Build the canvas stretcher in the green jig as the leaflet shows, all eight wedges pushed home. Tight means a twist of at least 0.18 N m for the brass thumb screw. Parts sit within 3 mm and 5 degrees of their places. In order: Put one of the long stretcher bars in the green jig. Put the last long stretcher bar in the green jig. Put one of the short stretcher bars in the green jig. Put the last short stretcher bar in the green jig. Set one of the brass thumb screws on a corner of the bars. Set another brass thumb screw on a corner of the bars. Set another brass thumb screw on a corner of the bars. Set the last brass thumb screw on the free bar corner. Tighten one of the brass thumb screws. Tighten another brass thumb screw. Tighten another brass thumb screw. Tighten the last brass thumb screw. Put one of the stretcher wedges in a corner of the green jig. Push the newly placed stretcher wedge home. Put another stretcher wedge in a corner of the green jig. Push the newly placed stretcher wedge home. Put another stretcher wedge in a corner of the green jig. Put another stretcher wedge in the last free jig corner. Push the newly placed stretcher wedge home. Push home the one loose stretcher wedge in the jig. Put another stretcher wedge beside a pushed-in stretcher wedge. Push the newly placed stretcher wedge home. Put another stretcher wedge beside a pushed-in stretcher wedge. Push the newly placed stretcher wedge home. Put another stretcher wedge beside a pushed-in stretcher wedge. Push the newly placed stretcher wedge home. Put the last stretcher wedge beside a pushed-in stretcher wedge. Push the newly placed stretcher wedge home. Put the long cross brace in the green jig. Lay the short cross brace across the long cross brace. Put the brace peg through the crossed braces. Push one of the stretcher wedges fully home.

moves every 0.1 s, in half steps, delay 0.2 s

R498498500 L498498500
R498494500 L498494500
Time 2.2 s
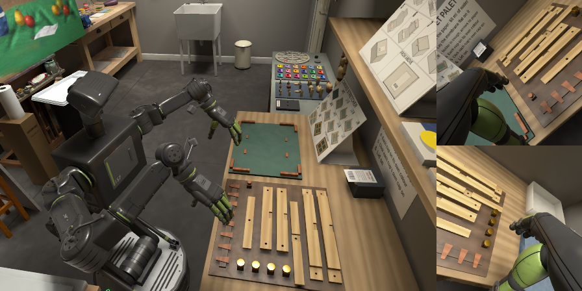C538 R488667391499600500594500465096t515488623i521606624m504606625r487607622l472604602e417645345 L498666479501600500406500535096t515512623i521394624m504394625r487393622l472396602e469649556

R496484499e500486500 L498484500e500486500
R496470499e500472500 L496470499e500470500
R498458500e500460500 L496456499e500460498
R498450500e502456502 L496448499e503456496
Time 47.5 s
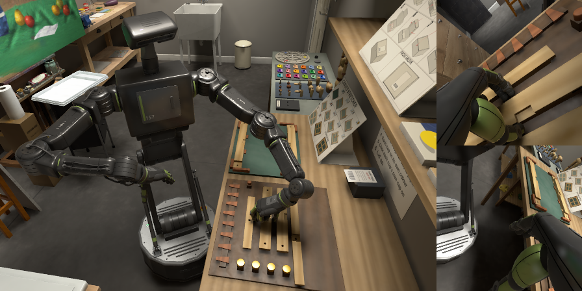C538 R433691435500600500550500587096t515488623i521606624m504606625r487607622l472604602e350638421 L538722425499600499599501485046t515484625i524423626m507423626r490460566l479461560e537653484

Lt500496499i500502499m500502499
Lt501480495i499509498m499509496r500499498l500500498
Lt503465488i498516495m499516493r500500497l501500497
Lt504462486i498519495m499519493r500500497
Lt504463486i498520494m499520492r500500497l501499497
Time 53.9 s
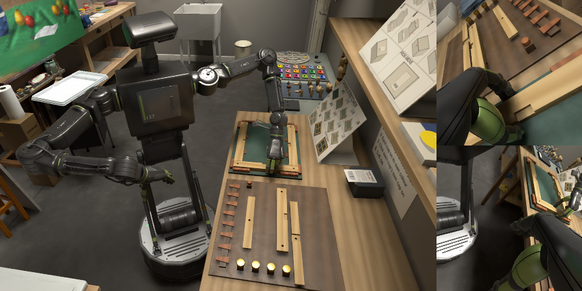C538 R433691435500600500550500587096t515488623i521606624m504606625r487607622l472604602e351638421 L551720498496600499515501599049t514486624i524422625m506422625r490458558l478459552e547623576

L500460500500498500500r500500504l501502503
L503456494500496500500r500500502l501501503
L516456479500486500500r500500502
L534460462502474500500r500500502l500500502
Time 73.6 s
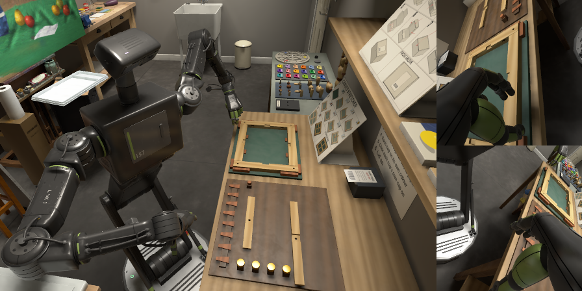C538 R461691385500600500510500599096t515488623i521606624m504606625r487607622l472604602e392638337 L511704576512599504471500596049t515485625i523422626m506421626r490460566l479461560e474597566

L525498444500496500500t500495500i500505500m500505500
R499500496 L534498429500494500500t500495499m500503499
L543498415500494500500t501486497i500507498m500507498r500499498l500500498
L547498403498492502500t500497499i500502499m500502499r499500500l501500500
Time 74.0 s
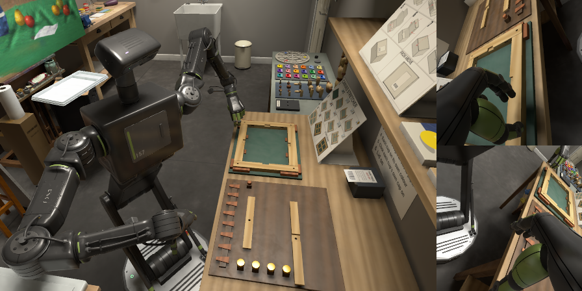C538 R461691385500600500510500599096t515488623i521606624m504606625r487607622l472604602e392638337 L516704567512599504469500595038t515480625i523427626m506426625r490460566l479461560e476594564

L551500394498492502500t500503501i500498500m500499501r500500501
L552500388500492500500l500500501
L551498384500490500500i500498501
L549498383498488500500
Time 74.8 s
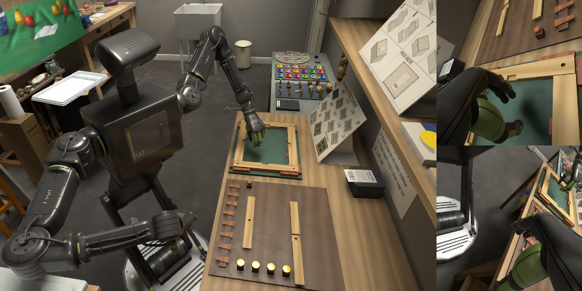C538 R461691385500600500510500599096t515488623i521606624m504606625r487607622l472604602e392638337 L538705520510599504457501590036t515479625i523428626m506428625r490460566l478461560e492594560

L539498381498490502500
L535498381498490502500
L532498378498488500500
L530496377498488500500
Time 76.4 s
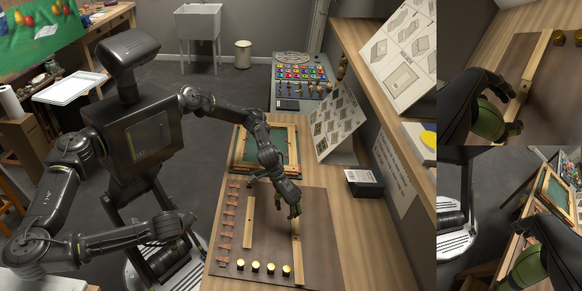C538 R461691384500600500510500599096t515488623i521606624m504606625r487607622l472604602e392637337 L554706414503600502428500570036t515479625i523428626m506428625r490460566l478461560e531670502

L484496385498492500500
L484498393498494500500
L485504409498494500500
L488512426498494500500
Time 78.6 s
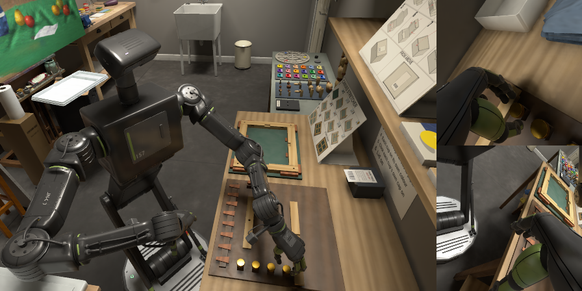C538 R461691384500600500510500599096t515488623i521606624m504606625r487607622l472604602e392637337 L549716373501600501422500562034t515478625i523429626m506429625r490460566l478461560e522674465

hold
L498498502
hold
Lt500495500i500506500m500505500
hold
Lt500495500i500506500m500505500
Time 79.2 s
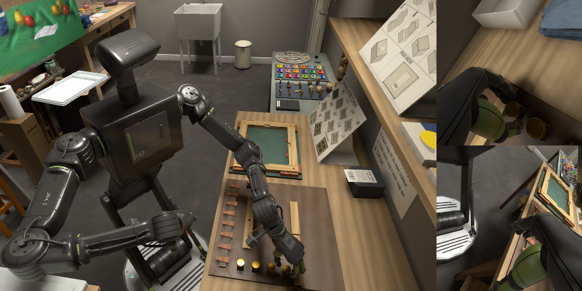C538 R461691384500600500510500599096t515488623i521606624m504606625r487607622l472604602e392637337 L549718373501600501422500562034t515478625i523429626m506429625r490460566l478461560e522674465

Lt500495500i500505500m500506500
Lt500495500
Lt500496499i500503499m500502499r500500499
Lt501489496i499506498m500505497r500500497l501500498
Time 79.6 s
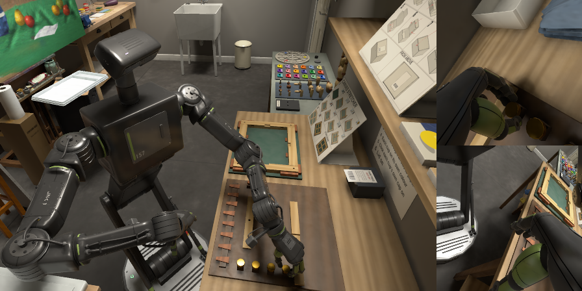C538 R461691384500600500510500599096t515488623i521606624m504606625r487607622l472604602e392637337 L549718373501600501422500562022t515472625i524436626m506435626r490460566l478461560e522674465

Lt501482494i499508497m500508496
L500496502i499508497r500500497l501500497
L500488502t501482494i499509497m499509496r500500497
L500480502t502481494i498510497m499510496r500500497l501500497
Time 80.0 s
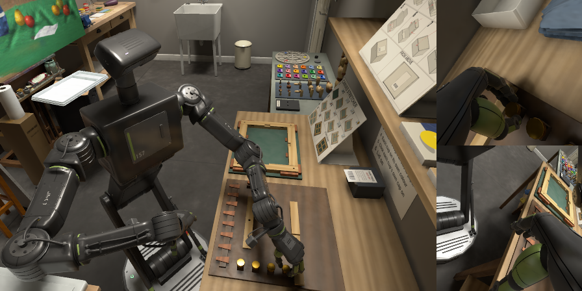C538 R461691384500600500510500599096t515488623i521606624m504606625r487607622l472604602e392637337 L549718373501600501422500562019t516470624i524437625m507435625r490460564l479461558e522674465

L500474502r500500497
L499466504r500500497l500500498
L502450509l500500498e516478499
L507440518r500499497l500500498
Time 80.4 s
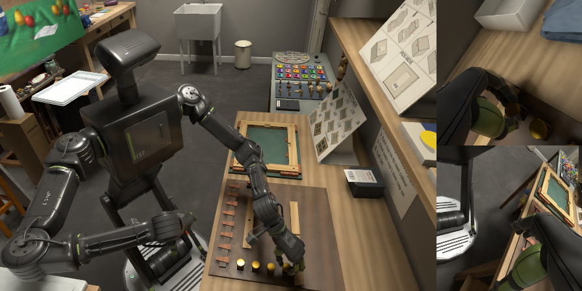C538 R461691384500600500510500599096t515488623i521606624m504606625r487607622l472604602e392637337 L549714373501600501422500562018t515470624i523437625m506436625r491460560l479461555e523673465

L523452547
L540474579l500499498
L552490602
L554496610t501481494r499499499
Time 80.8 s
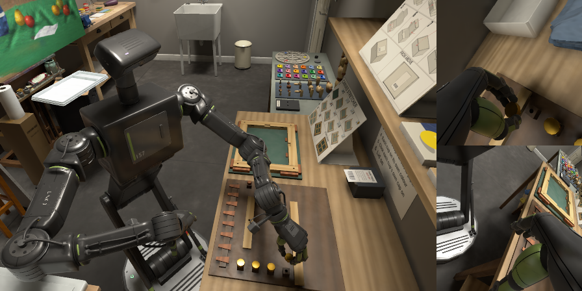C538 R461691384500600501510499599096t515488623i521606624m504606625r487607622l472604602e392637337 L552704380501600501422500562018t516470624i523437625m506436625r491459557l479460553e528670473

L555498615
L553498614r499498499l500499499e516480605
L549496613
L545496617
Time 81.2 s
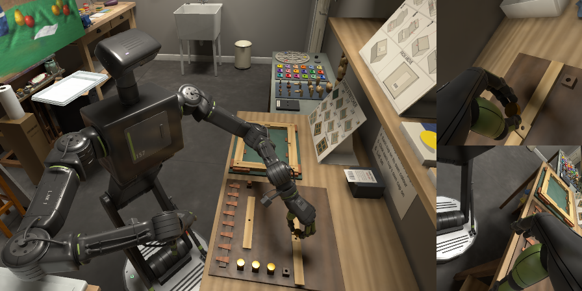C538 R461691384500600500510500599096t515488623i521606624m504606625r487607622l472604602e392638337 L564703404501600501422501562018t515470624i523438625m506436625r490458556l479459551e532668497

L538498619
L534498621
L525498621
L519498622
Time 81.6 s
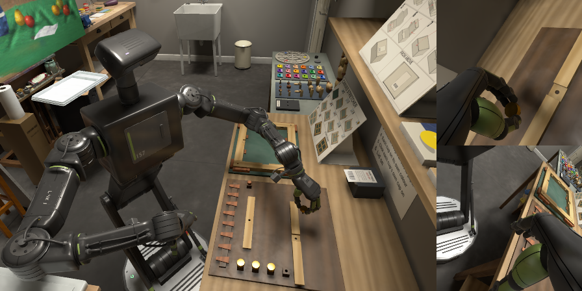C538 R461691384500600500510500599096t515488623i521606624m504606625r487607622l472604602e392638337 L574703430502600501422501563018t515470624i523438625m506436625r490457556l478459551e531661521

L513496625
L507496624
L502496625
L501496622
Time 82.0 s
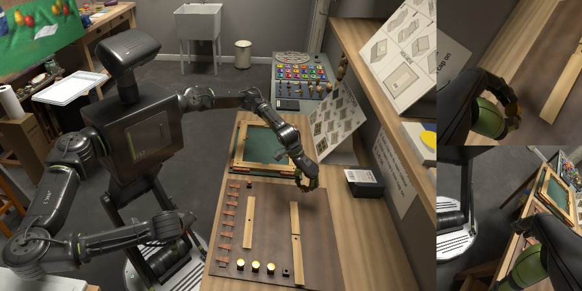C538 R462691385500600500510500599096t515488623i521606624m504606625r487607622l472604602e392638337 L578703456502600501422501563018t515470624i523438625m506436625r490457556l478459551e525643542

L498496618e468378530
L498498607e470406517
L501506592
L501518569
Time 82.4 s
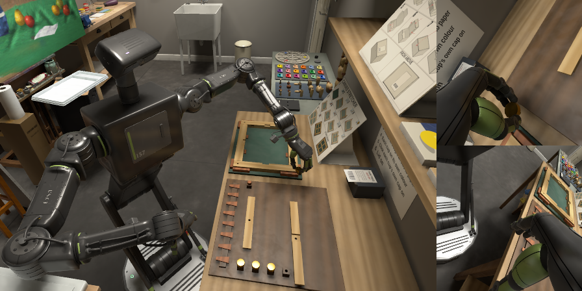C538 R461691384500600500510500599096t515488623i521606624m504606625r487607622l472604602e392638337 L578703482502600501423501563018t515470624i523438625m506436625r490457556l478459551e518617551

L498530540
L497532516
L497520504502500500500
hold
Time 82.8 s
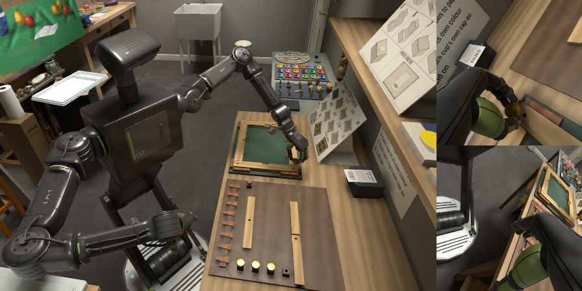C538 R462691385500600500510500599096t515488623i521606624m504606625r487607622l472604602e392638337 L578708494502600501423501563018t515470624i523438625m506436625r490457556l478459551e517614551

hold
hold
hold
hold
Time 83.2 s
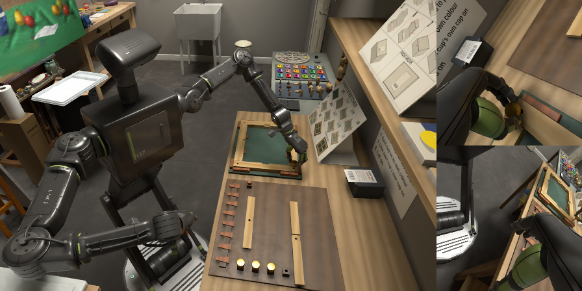C538 R462691384500600500510500599096t515488623i521606624m504606625r487607622l472604602e392638337 L578710495501600502423500563018t515470624i523438625m506436625r490457556l478459551e517615551

L496496497
hold
hold
hold
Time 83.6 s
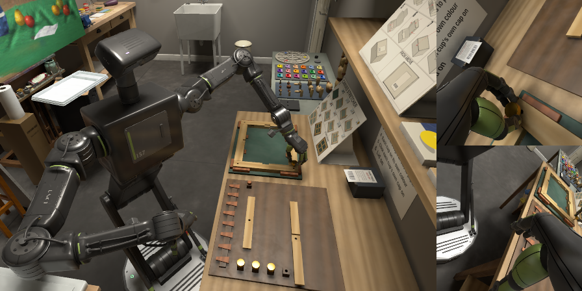C538 R462691384500600500510500599096t515488623i521606624m504606625r487607622l472604602e392638337 L578710494501600502423500563018t515470624i523438625m506436625r490457556l478459551e517615551

L498500498496500499500
L498504498494500499500
L498506500
hold
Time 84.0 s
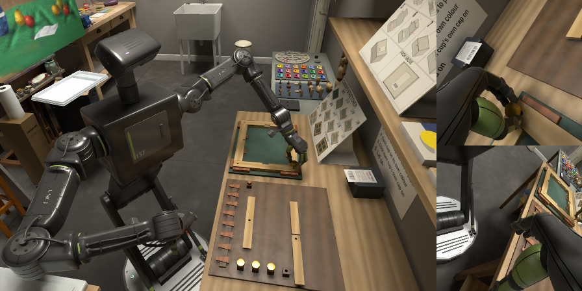C538 R462691384500600500510500599096t515488623i521606624m504606625r487607622l472604602e392638337 L578710494502600500423502563018t515470624i523438625m506436625r490457556l478459551e517615551

L496502499
L496502499
L498502500
L498500502
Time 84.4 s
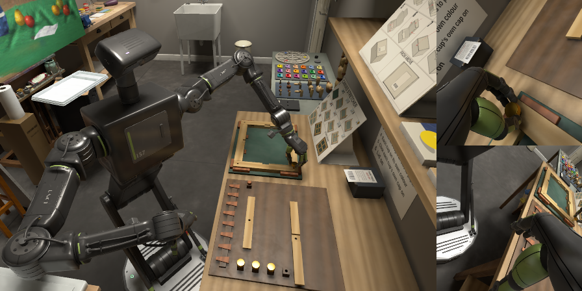C538 R462691384500600500510500599096t515488623i521606624m504606625r487607622l472604602e392638337 L578712494502600499423502563018t515470624i523438625m506436625r490457556l478459551e518616551

hold
hold
hold
L498502500
L498506500
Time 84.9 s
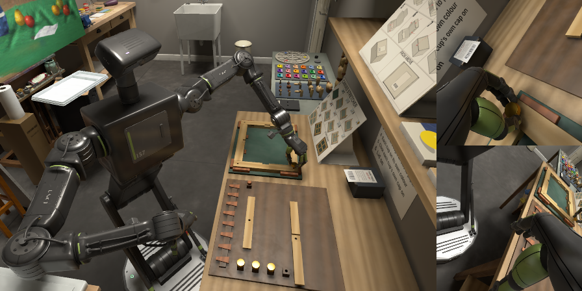C538 R462691384500600500510500599096t515488623i521606624m504606625r487607622l472604602e392638337 L579712494502600499423502563018t515470624i523438625m506436625r490457556l478459551e518616551

L498510500
L498510500
L496506499
L496502497
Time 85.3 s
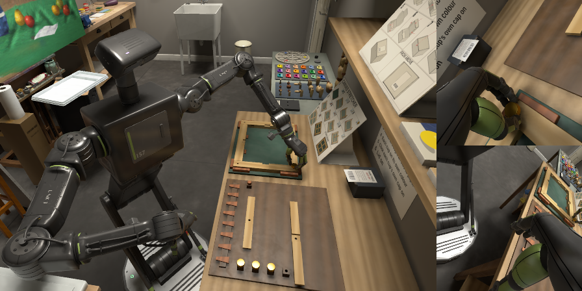C538 R462691384500600500510500599096t515488623i521606624m504606625r487607622l472604602e392638337 L579715494502600499423502563018t515470624i523438625m506436625r490457556l478459551e518618550

hold
L498500500
hold
hold
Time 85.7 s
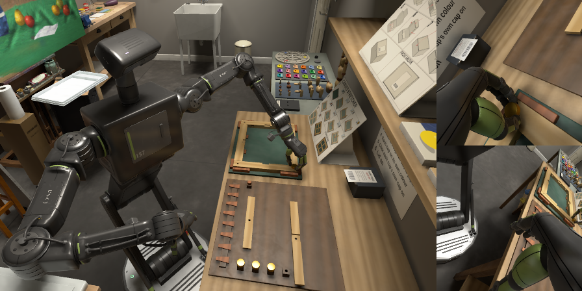C538 R461691385500600500510500599096t515488623i521606624m504606625r487607622l472604602e392638337 L579715494502600499422502563018t515470624i523438625m506436625r490457556l478459551e518619550

Lt501485496i499507498m500507498
Lt500495499i500502499m500502499
L498498500t500501500i500499500m500499500
L496496499t500503500i500497500m500497500
L496494499t500505500i500495500m500495500
L498488500t500507500i500491500m500492500r500502504l500501503
L498476500t500505500i500493500m500494500r500501504
L496468499m500497500r500502507l501502506
